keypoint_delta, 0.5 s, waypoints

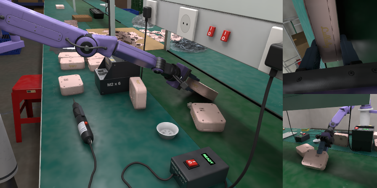R 240 382 817, 76 51 40, -45 86 -24, 42. Camera 441, 2 47 88, 100 -4 0

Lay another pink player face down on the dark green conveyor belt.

R500500500509481505491518495
